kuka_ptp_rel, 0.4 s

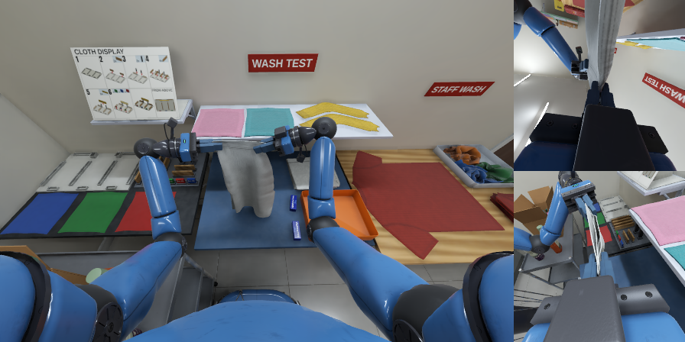R joints -1 34 106 70 -104 -43, 565 -4 1273, 7 91 -41, 100 -8 1, 9. L joints 17 27 106 88 -97 132, 566 133 1286, 23 -97 -11, 97 23 0, 7. Torso joints 766. Base. Head 0 50. Camera 109 -1 1688, 64 0 -77, 0 -100 0

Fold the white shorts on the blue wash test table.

R: PTP_REL {A1 0.61, A2 0.78, A3 -1.68, A4 0.27, A5 -0.05, A6 -0.92}
R: GRIP(5.4)
L: PTP_REL {A1 -0.77, A2 0.61, A3 -1.28, A4 -0.65, A5 0.53, A6 -0.59}
L: GRIP(5.6)
SET_base({forward -5.0, left 3.0, turn_left 0.02})
